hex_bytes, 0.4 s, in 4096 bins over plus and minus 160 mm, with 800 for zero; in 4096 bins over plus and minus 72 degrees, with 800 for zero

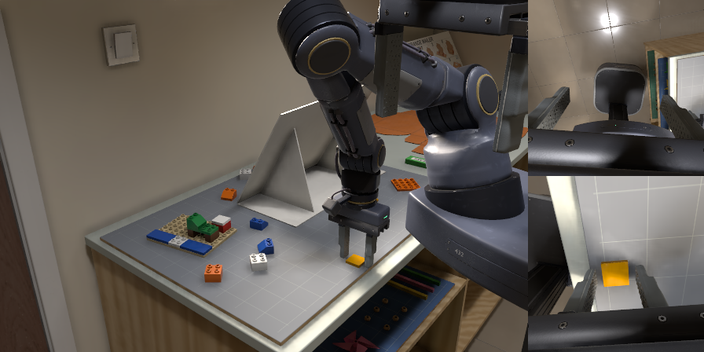R 173 553 868, 0 100 0, -76 0 65, 46. L 144 123 403, 0 100 0, -56 0 83, 110. Base. Camera 577, -1 39 92, 100 3 0

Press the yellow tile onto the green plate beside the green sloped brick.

8088028087F7808800F19800800800800800800000800800800
